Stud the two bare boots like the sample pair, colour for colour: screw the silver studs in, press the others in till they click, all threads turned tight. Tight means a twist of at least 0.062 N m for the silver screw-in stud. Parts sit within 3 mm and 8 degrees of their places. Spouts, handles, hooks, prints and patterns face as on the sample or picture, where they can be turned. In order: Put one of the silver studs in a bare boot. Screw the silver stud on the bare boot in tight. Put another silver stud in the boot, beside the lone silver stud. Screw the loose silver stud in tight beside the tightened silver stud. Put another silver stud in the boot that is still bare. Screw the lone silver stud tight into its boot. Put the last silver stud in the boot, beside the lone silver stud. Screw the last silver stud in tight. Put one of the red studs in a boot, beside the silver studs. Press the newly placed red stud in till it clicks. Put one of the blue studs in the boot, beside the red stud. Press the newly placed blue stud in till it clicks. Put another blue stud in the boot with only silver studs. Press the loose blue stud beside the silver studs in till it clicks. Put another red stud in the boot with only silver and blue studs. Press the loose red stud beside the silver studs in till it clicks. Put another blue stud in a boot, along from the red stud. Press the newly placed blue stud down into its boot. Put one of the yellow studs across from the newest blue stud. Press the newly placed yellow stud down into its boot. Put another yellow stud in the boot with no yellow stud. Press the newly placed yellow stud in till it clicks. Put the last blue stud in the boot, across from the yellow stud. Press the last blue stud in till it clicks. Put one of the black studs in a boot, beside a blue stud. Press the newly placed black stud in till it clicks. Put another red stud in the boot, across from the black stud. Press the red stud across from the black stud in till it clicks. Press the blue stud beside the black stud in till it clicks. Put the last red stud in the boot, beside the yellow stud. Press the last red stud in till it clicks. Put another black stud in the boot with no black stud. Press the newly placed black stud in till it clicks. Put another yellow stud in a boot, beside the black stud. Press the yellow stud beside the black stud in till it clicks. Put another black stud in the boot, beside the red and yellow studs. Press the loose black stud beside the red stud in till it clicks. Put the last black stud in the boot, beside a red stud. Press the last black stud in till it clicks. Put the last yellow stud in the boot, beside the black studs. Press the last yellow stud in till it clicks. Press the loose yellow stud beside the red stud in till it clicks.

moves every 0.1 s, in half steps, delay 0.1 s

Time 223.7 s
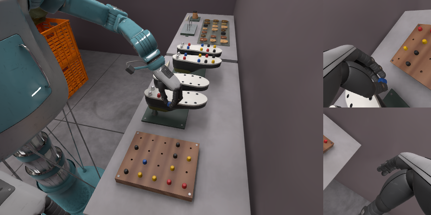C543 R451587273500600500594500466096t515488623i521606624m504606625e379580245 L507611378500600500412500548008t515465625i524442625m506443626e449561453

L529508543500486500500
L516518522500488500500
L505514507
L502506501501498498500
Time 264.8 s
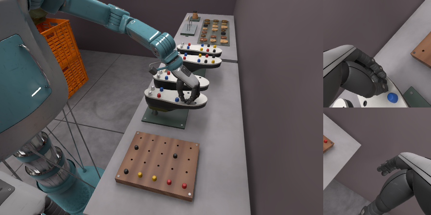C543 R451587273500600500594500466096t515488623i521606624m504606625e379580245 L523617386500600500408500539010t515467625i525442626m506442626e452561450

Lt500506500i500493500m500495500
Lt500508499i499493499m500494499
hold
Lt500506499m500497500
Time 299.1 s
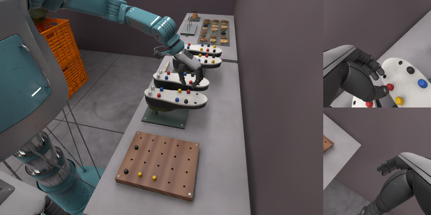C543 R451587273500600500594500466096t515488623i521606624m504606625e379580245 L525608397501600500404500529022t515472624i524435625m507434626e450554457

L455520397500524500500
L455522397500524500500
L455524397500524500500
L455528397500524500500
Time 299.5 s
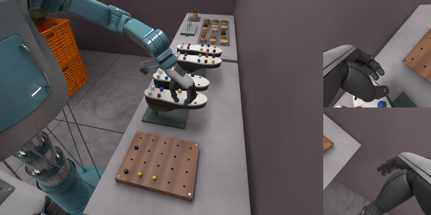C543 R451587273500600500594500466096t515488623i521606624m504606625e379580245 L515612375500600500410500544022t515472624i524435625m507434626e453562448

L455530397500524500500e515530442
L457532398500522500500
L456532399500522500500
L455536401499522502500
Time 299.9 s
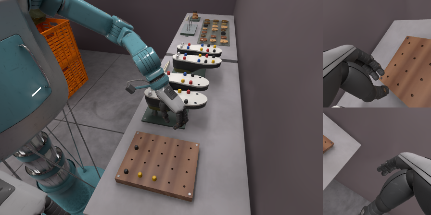C543 R451587273500600500594500466096t515488623i521606624m504606625e379580245 L506618353500600501419500559022t515472624i524435625m507434626e456569436

L457540402498520499500
L459544403498518499500
L460550406500518500500
L463554412500516500500
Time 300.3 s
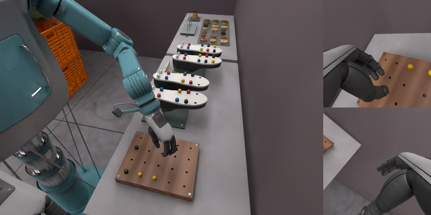C543 R451587273500600500594500466096t515488623i521606624m504606625e379580245 L497629330500600500429500571022t515472624i524435625m507434626e456577416

L471556432500510500500
L480554457
L491546479
L497536494
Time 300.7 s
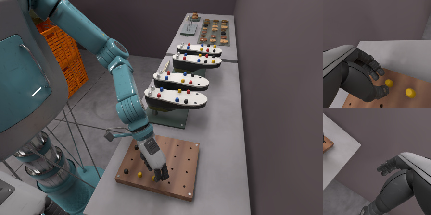C543 R451587273500600500594500466096t515488623i521606624m504606625e379580245 L492640320500600501433499574022t515472624i524435625m507434626e453581406

L498524499e499502497
L499512502e502498501
hold
hold
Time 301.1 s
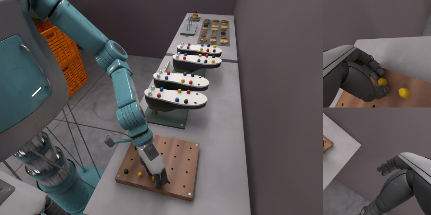C543 R451587273500600500594500466096t515488623i521606624m504606625e379580245 L492643319500600500433500574022t515472624i524435625m507434626e452581405

L500500500
Lt500498500i499503500m500504500
L501502498t500496500i499505500m500506500
L501504498i500505500m500506500
Lt500496501i500505500m500506500
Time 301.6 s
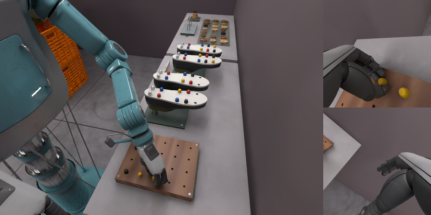C543 R451587273500600500594500466096t515488623i521606624m504606625e379580245 L492643319500600500433500574016t515469624i524438625m507439626e452581405

Lt500497500i500505500m500506500
Lt500496500i500505500m500506500
Lt500500499i500506500m500501500
Lt500498500i500502500m499502499
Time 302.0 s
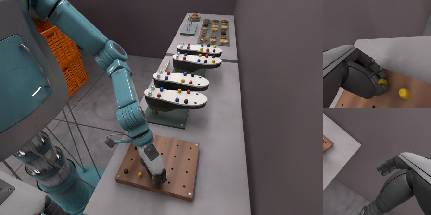C543 R451587273500600500594500466096t515488623i521606624m504606625e379580245 L492643319500600500433500574009t515468625i524444626m507444626e452581405

Lt500493498i499502499m499504498
Lt501490498m499505498
L499500502i499502499
L499494502t501493499
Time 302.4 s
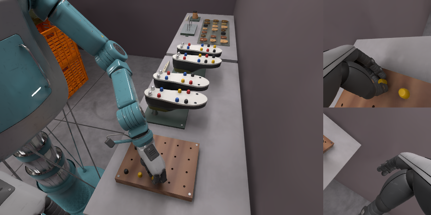C543 R451587273500600500594500466096t515488623i521606624m504606625e379580245 L492643319500600500433500574008t515467625i524444626m506444626e452581405

L501482503i499504498
L507464508t500494498
L514452521
L527446542500496500500i500503499
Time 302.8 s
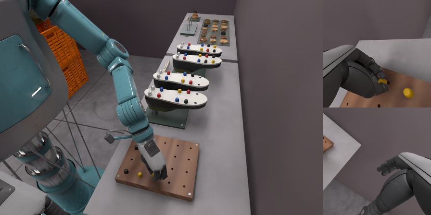C543 R451587273500600500594500466096t515488623i521606624m504606625e379580245 L493638321500600500433500574008t515467625i523444625m506444626e453580407

L541442563500492500500
L550444577500488500500
L551450584500486500500
L551456586500484500500
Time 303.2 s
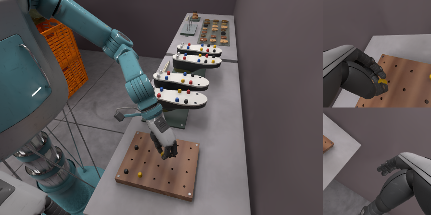C543 R451587273500600500594500466096t515488623i521606624m504606625e379580245 L501626334500600500428500569008t515467625i524444625m506445626e457576417

L554458586500484500500e510464562
L556460587499482502500
L555460588500482500500
L554462590500482500500t499493498
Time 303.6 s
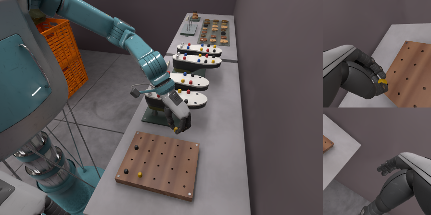C543 R451587273500600500594500466096t515488623i521606624m504606625e379579245 L512618353500600499420500560008t515467625i524444625m506445626e458569431

L555464588500482500500
L557470589502482501500
L555474588502482501500t500493498
L550484581500484500500
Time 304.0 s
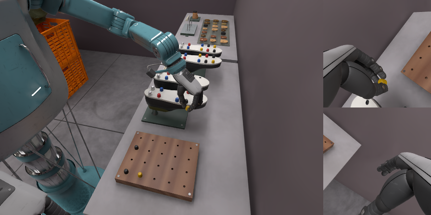C543 R451587273500600500594500466096t515488623i521606624m504606625e379579245 L524611372500600500413500549008t515467625i524445625m506444626e458563440

L543496568500486500500
L528510545500486500500t500492498
L515518524501488498500i499503499
L505516507
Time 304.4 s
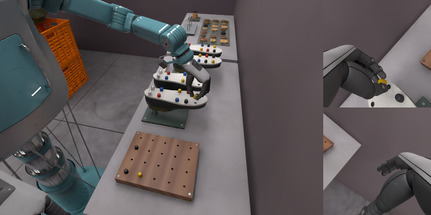C543 R451587273500600500594500466096t515488623i521606624m504606625e379579245 L531610384500600500408500539008t515467625i524444625m506444626e457559445

hold
hold
Li499504499
hold
L500504500
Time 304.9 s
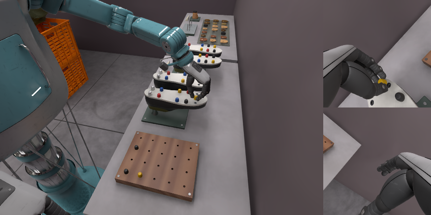C543 R451587273500600500594500466096t515488623i521606624m504606625e379579245 L532612385500600500408500538008t515467625i524444625m506444626e457560445

L500514500
L500520500
L502518501
L502514501
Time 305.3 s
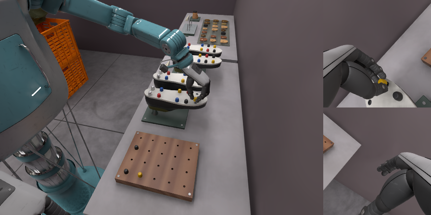C543 R451587273500600500594500466096t515488623i521606624m504606625e379579245 L532615385500600500408500538007t515467625i524445625m506444626e456561444

L500512500
L500510500
hold
hold
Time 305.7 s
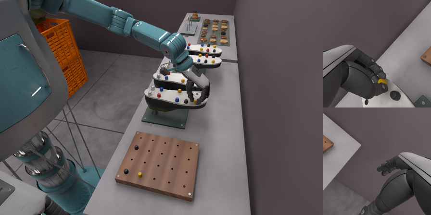C543 R451587273500600500594500466096t515488623i521606624m504606625e379579245 L532617385500600500408500538007t515467625i524445625m506444626e456562444

Lt500494498i499503499
Lt500498500i500501500m500501500
Lt500501500i500499500m500499500
Lt500501500i500499500m500499500
Lt500502500i500498500m500498500
Lt500503500i500497500m500497500
Lt500505500i500492500m500492500
